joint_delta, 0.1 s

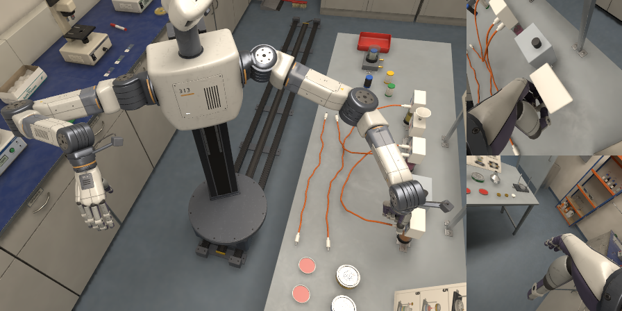R joints 107 88 -89 136 -104 78 -131, 419 -329 1116, 0 0 -100, 100 0 0, 96, tips 15 -12 123, 21 106 124, 4 106 125, -13 107 122, -28 104 102. L joints 65 52 -66 58 -115 94 -26, 600 518 895, 41 -14 -90, 76 -49 42, 0, tips 17 -36 104, 18 -58 107, 7 -45 63, -10 -43 56, -22 -42 51. Torso joints 728. Base. Camera 973 8 1928, -62 5 -78, 20 98 -10

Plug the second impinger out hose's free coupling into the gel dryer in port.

R499490499498497503506500 L521464504404504508483500t505474483i506526480m500500500r500500500l500500500 B500500500
